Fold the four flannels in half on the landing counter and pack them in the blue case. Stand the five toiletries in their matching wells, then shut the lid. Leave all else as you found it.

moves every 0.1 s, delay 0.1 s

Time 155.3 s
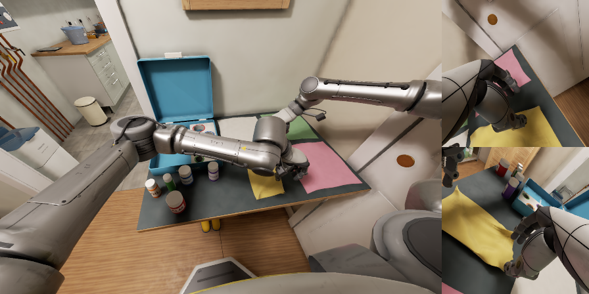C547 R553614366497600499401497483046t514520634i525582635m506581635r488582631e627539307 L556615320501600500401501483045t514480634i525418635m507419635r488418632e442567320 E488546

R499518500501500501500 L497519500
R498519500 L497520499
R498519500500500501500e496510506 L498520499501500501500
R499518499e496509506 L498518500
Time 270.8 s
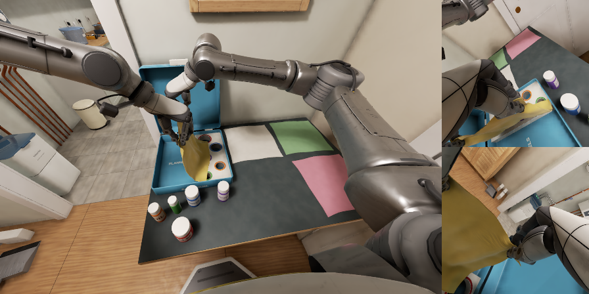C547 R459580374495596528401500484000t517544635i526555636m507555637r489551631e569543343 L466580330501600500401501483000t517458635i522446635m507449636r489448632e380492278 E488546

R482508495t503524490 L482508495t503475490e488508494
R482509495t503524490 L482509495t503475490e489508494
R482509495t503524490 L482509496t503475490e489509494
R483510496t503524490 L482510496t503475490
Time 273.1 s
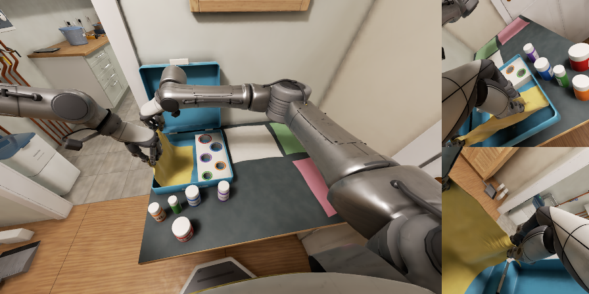C547 R433599370495596528401500484000t517544635i526555636m507555637r489551631e546554344 L440598326500600500401500484000t517458635i522446635m507449636r489448632e364505268 E488546

R502499499t503524490 Lt503475490
Rt503524490 Lt503475490
Rt503524490 Lt503475490
Rt503524490 Lt503475490
R502499499t503524490 L501500499t503475490
R504500499499500500500t503524490 L500502499t503475490
R506502499499500501500t503524490 L499504498500500501500t503475490
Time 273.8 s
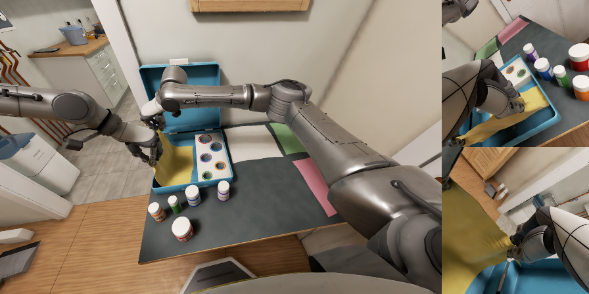C547 R433599370495596528401500484000t517544635i526555636m507555637r489551631e546554344 L440598326500600500401500484000t517458635i522446635m507449636r489448632e364505268 E488546

R508504499499499502500t503524490 L499507498500500502500t503475490
R511506499499499503500t503524490 L501509498500500503500t503475490
R514506499499499504500t503524490e516507500 L504510498499500505500t503475490
R516507500499498505500t503524490 L507509498499500506500t503475490
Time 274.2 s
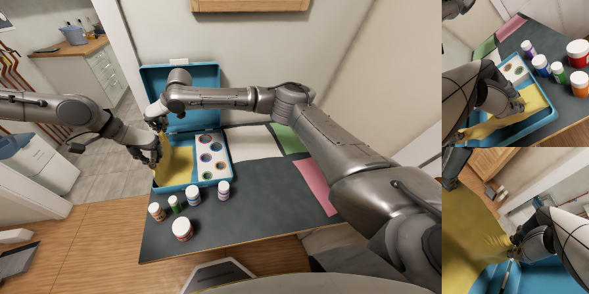C547 R436601370493596526402497483000t517544635i526555636m507555637r489551631e550557344 L440602326497600500401497484000t517458635i522446635m507449636r489448632e365505269 E488546

R516507500498498506500t503524490 L511508499500500506500t503475490
R516507500498499506500t503524490 L514508499499500506500t503475490
R515507500498498506500t503524490 L515508499499500506500t503475490e528485522
R515508501498498506500t503524490 L514508499500500506500t503475490e531484522
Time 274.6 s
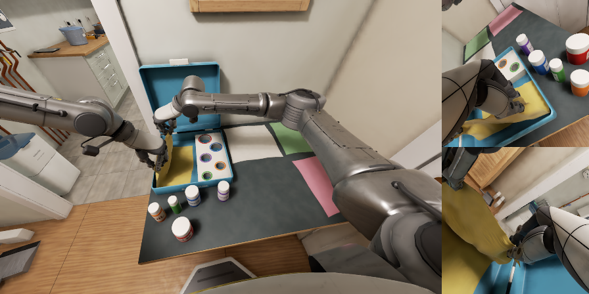C547 R442604370484596524403489481000t517544635i526555636m507555637r489551631e559562344 L443606325489599498402488484000t517458635i522446635m507449636r489448632e373500277 E488546

R515508500498499505500t503524490 L513508499500500507500t503475490e530487521
R514509499497499505500t503524490 L513508499499500507500t503475490e531489521
R513510500497498506500t503524490 L513508499499500506500t503475490
R513510500497498506500t503524490 L512509500499500506500t503475490
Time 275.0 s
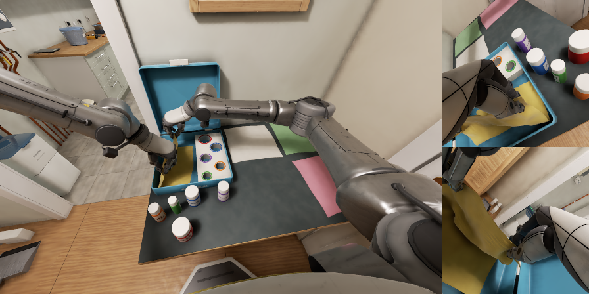C547 R448609370475595520404480479000t517544635i526555636m507554637r489551631e567567342 L448610325479598497404478484000t517458635i522446635m507449636r489448632e386493285 E488546

R513509500498499506500t503524490 L512510500499500506500t503475490
R512510500498499506500t503524490 L512509500500500506500t503475490
R511511500498498505500t503524490 L510510499500500506500t503475490e527500515
R510511500498499505500t503524490 L510511499500500505500t503475490e515509514
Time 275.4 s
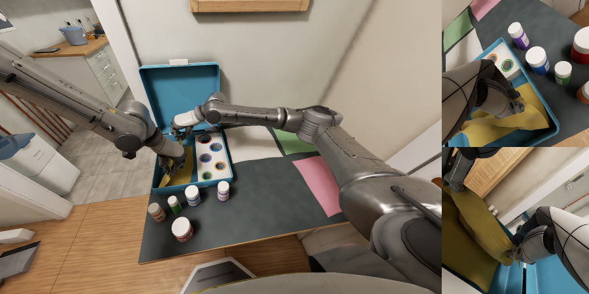C547 R453613370466593516407470478000t517544635i526555636m507554637r489551631e574573339 L453614326470595495406469485000t517458635i522446635m507449636r489448632e401489292 E488546

R509512500498499504500t503524490 L509512499499500505500t503475490e507515515
R509512500499499504500t503524490 L509512499499500504500t503475490e505517515
R508511500499499504500t503524490 L508511499500500504500t503475490e504515513
R506510499499499503500t503524490 L506509499500500504500t503475490e503513511
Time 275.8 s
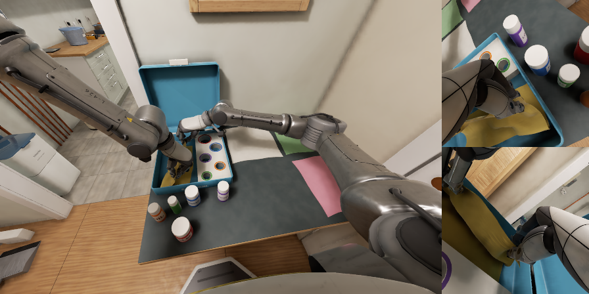C547 R457618371459590513410463477000t517544635i526555636m507554637r489551631e579578336 L456619326462592494409462485000t517458635i522446635m507449636r489448632e407493298 E488546

R504507499499499503500t503524490 L504507499t503475490e501512508
R502504499t503524490 L503505499500500501500t503475490e498510506
Rt503524490 Lt503475490e498507504
Rt503524490 Lt503475490
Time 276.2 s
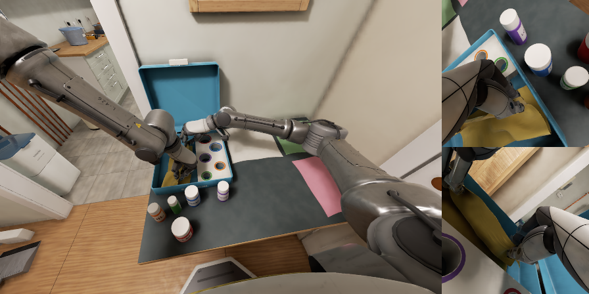C547 R458622371455589511412459476000t517544635i526555636m507554637r489551631e580582334 L458623326459591493410458485000t517458635i522446635m507449636r489448632e407498302 E488546

R500499498t503524490 Lt503475490
Rt503524490 Lt503475490
Rt503524490 Lt503475490
Rt503524490 Lt503475490
R499499499t503524490 L499500498t503475490
Rt503524490 L498500498t503475490
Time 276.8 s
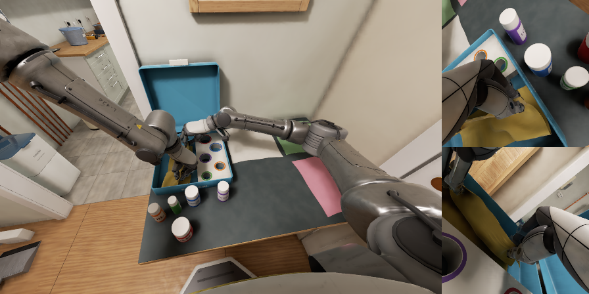C547 R459622371456589511412459476000t517544635i526555636m507554637r489551631e581583334 L458623326459591493410458485000t517458635i522446635m507449636r489448632e407498302 E488546

Rt503524490 Lt503475490
Rt503524490 Lt503475490
Rt503524490 Lt503475490
Rt503524490 Lt503475490
R501499499500500501500t503524490 L502500498t503475490
R503499499t503524490 L504501498t503475490e497508503
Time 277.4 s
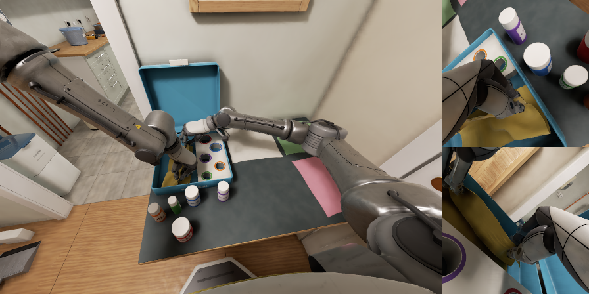C547 R458622371456589511412459476000t517544635i526555636m507554637r489551631e580583335 L458623326459591493410458485000t517458635i522446635m507449636r489448632e407498302 E488546

R506499499500500502500t503524490 L506502499t503475490e495512505
R507498500500500502500t503524490 L507502499t503475490e498513506
R507498500500500502500t503524490 L507502499t503475490e500509505
R506499499t503524490 L505502499t503475490e503506504
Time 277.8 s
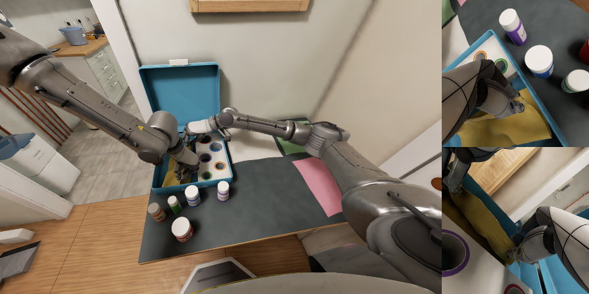C547 R460622371453588511413457476000t517544635i526555636m507554637r489551631e583584333 L460624326458591493410458485000t517458635i522446635m507449636r489448632e405502303 E488546

R504499499500500501500t503524490 L503501499500499500500t503475490e503504503
Rt503524490 Lt503475490e501503502
Rt503524490 Lt503475490
Rt503524490 Lt503475490
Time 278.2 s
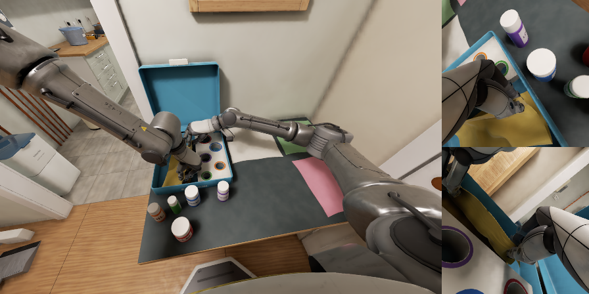C547 R462622371452587511414455476000t517544635i526555636m507554637r489551631e584584333 L462624326458591493411458485000t517458635i522446635m507449636r489448632e406503304 E488546

Rt503524490 Lt503475490
R500499499t502519492i497492496m499494496r500503501 L500499499t502480492i500511495m499503497r500497500
R501499499t500504497i498503499m499504498r500510501 L501499499t500494496i502498499m500492499r500491500
Rt498490499i499514500m500514498r500516500 Lt499508499i501487501m500485501r500487500
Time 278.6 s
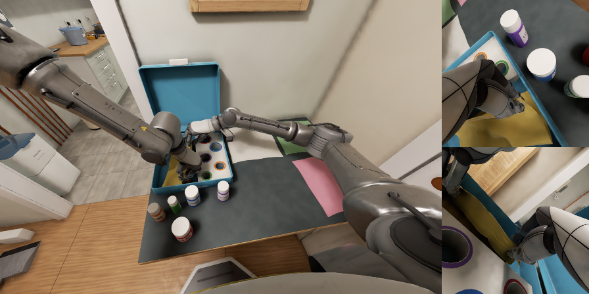C547 R462622371452587511414455476000t517544635i526555635m507555636r489553632e584584333 L462624326459591493411458485000t517458635i524446635m506448635r489447632e406503304 E488546

R501498499t498486500i500514500m500515499 L501499499t498513500i500483501m500484500r500484500
Rt497485501i500512500m500513500r500510500 L501499499t498514501i500485499m500487500r500490500
R501498498t499493500i500505500m500505500 Lt499506500i500494499m500494499r500494500
Rr500503500 L501499498t500501500m500498500
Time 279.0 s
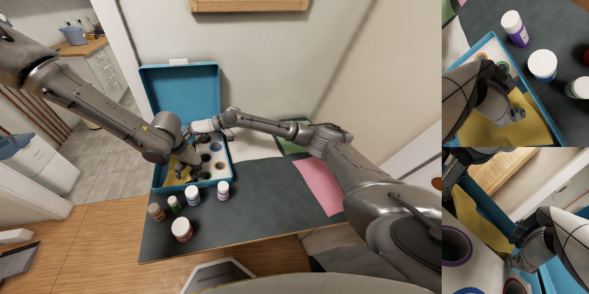C547 R463622372452587511414455476023t515532634i525571635m507571635r489569631e585584332 L462624326459591493411458485024t515470634i525429635m506430635r489430632e406503304 E488546

R501499499i500499500
L501499499
Rt500499501m500499501
hold
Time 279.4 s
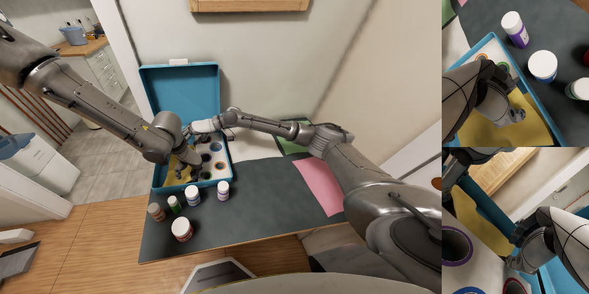C547 R463621372452587511414455476023t515531634i525570635m507571635r489571631e585584332 L463624326459591493411458485024t515470634i525429635m506429635r489429632e406502304 E488546

Rt500498501
hold
hold
R502498499 L502499499
R504497499500500499500 L504497500
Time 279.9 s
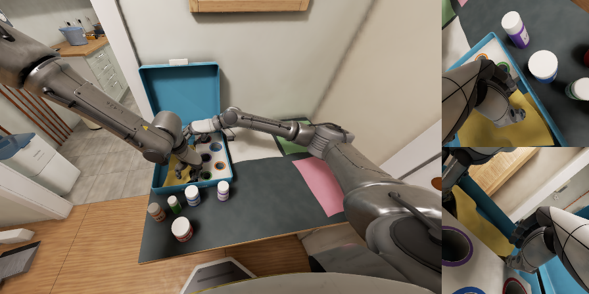C547 R463621372452587511414455476023t515532634i525570635m507571636r489571631e585584332 L463624326459591493411458485024t515470634i525429635m506429635r489429632e407502304 E488546

R506495500500500498500t500497500 L506495500501500498500
R508493501501500498500 L508494500501501497500
R509491501501500498500t500500499 L508492501501501497500
R509491500500501497500t500501500 L508490502501500496500
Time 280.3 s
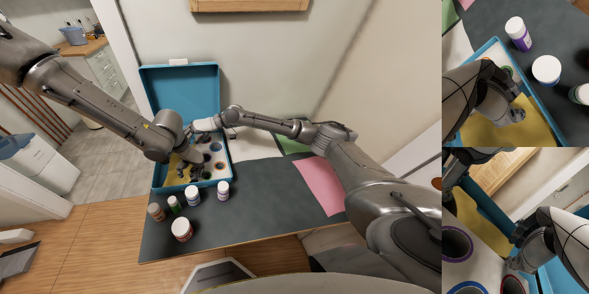C547 R466620372454588511413457476025t515529634i525570635m507571636r489571631e587582332 L466622327461592494409460485024t515470634i525429635m506430635r489429632e407502304 E488546

R508490500500501495500 L507489501501500494500
R508490500500501493500t500501500 L506489501501500493500
R506489500500501492500t500501500 L505489501501500492500
R506489500500501492500e499478506 L505488501501500491500
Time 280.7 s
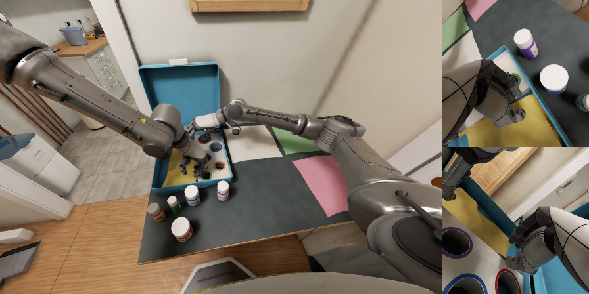C547 R470616373460591512410463477024t515530634i525570635m507571636r489571631e589576333 L469618328468595495407468485024t515470634i525429635m506429635r489429632e404501302 E488546

R505488500500501492500e497480506 L504488501502500491500
R504488499500501492500e494484506 L502488500502499492500
R502489499500502492500e493484506 L500488499501500493500
R501489499500502492500 L499488499501500494500
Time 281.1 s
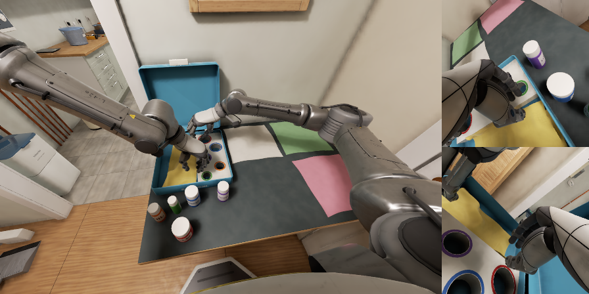C547 R473612373472595512406475479024t515531634i525570635m507571636r489571631e589568336 L472613330481598497403480484024t515470634i525429635m506429635r489429632e397501299 E488546

R500489499500501492500 L499488499501500494500
R500489499501501492500 L498489499501500494500
R500489499501501492500 L498489499501500494500
R500489499500501492500 L497489499501500495500e487504493
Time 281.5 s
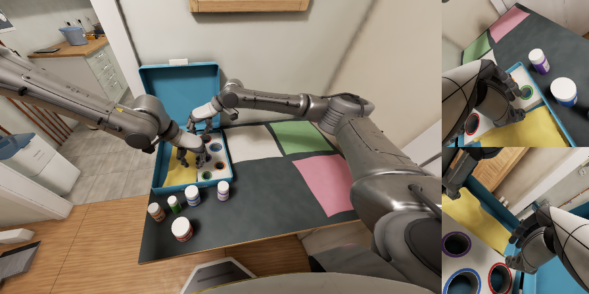C547 R474607373484598513403486481024t515531634i525570635m507571636r489571631e586561338 L471608330490599499402490484024t515470634i525429635m506429635r489429632e390502295 E488546

R499489499500501493500 L497489498501500495500
R500491499500501494500 L498490498501500496500
R500493499500501495500 L499493498500500497500
R499495499500501497500 L499496499500500498500
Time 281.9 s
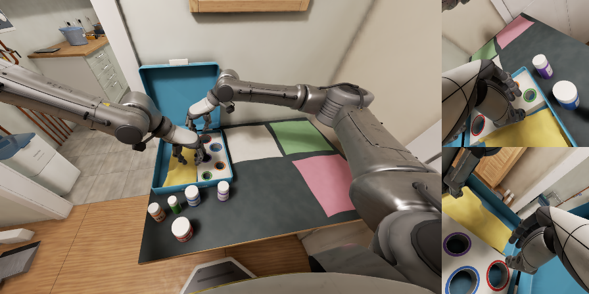C547 R474603374495599513402497483024t515531634i525570635m507571636r489571631e582555340 L471603330497600500401498484024t515470634i525429635m506429635r489429632e384502291 E488546

R499497499 L499498499
R500498499501500499500
hold
R501499498500500500500
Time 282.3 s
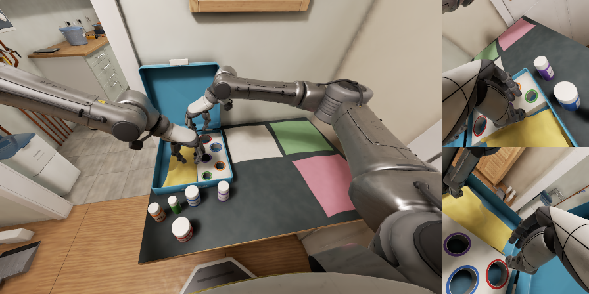C547 R474602374498599514401500483024t515531634i525570635m507571636r489571631e581553340 L470602330499600500401499484024t515470634i525429635m506429635r489429632e382504290 E488546

hold
hold
hold
L501500498
R500499499
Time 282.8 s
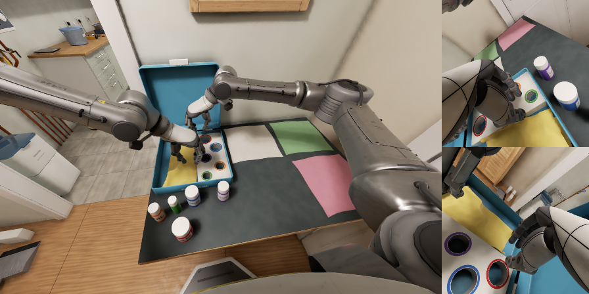C547 R474602373498599514401500483024t515531634i525570635m507571636r489571631e581553340 L470602330499600500401499484024t515470634i525429635m506429635r489429632e382504290 E488546

hold
L501499499
hold
R503499499t499497500i500504500m500504500r500504500 L503500499t499504500i500497500m500496500r500496500
R508499500t499493500i500507500m500507500r500507500 L507500501t499507500i500493500m500493500r500492500
R515499502t499491500i500509500m500509500r500509500 L512499504t499509500i500491500m500491500r500491500
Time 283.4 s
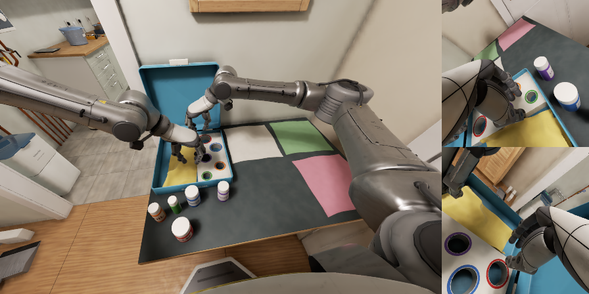C547 R475602373498599514401500483025t515530634i525571635m507571636r489572631e581553340 L471602330499600500401499484026t515470634i525428635m506428635r489428632e383503290 E488546

R521499503 L518499507
R527500504499500500500 L523500509500500499500e520502516
R530500505 L526500511e523502517
R531499505499500500500 L527500512e523504518
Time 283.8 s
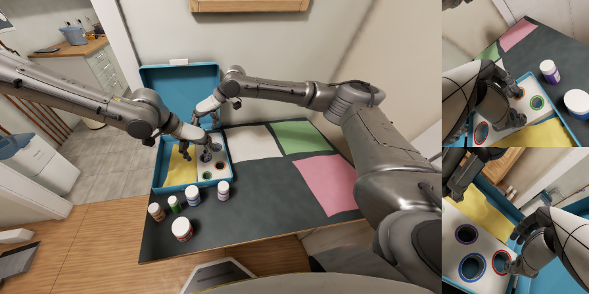C547 R484602375498599513401500483042t514522634i525580635m507580636r489581631e588553338 L478602333500600500401500484043t514479634i525419635m507420635r489419632e390503295 E488546

R531499505 L527500512e523507518
R530500506499500499500 L527500512e523508517
R528500506 L526500511e522508515
R526500506 L526499511e521509514
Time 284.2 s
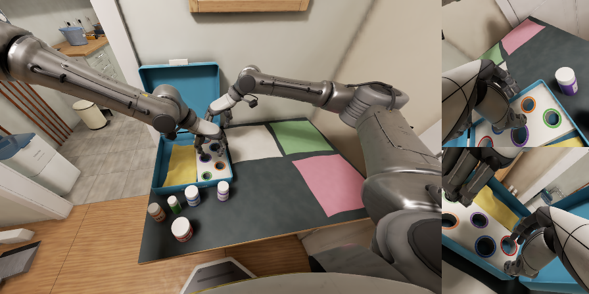C547 R497602378498599512401500483043t514521634i525580635m507580636r489581631e597552333 L490603339500600500401500484043t514479634i525419635m506419635r489419632e400504302 E488546

R525500506499500500500 L526499512
R524499506 L526500512
R523500506e508498495 L525500512
R521501507499501500500 L525501512
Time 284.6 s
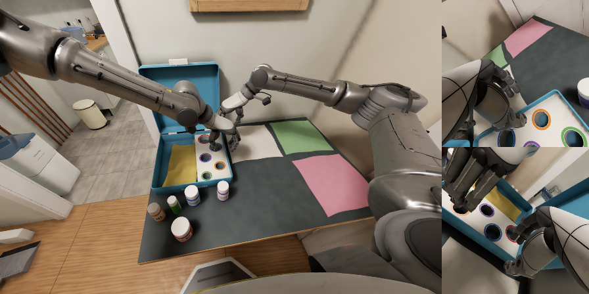C547 R508602381497599511401499483043t514521634i525580635m507580636r489581631e603552330 L502603345500600500401500484043t514479634i525419635m506419635r489419632e409508308 E488546

R520502509499502500500 L526502513501499499500
R520504512499502500500 L527504514
R519505515499502500500 L527505515501500499500
R517506517499502500500 L526507514
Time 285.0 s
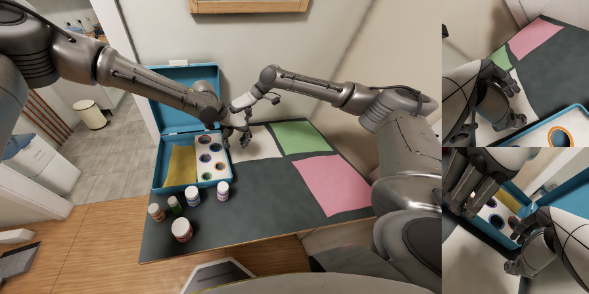C547 R518605386497600509401499485043t514521634i525580635m507580636r489581631e607553327 L514605352500600500401500483043t514479634i525419635m506419635r489419632e419513313 E488546

R516508519499502501500 L526508514e526521510
R515509520500502501500 L526509514e527522509
R514510519500502500500 L525511513501500499500e525523508
R512511519499502500500 L522512511
